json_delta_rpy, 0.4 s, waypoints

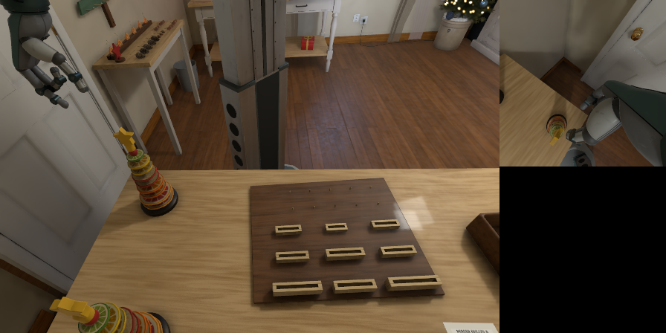R 29 -592 342, 44 22 -87, -62 -62 -47, 31, tips 16 15 125, 15 79 126, 6 43 74. Base. Camera 597 -621 564, -55 43 -71, 67 74 -7

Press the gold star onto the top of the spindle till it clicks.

{"arm": {"position": {"x": -1.4, "y": -2.3, "z": 9.0}, "rotation": {"roll": -2.8, "pitch": 0.5, "yaw": -0.3}, "thumb": {"thumb_x": 0.1, "thumb_y": -0.2, "thumb_z": 0.0}, "index": {"index_x": 0.0, "index_y": -0.3, "index_z": 0.1}, "middle": {"middle_x": -0.3, "middle_y": -0.1, "middle_z": -0.6}}, "base": {"forward": -0.2, "left": 0.0, "turn_left": 0.0}}
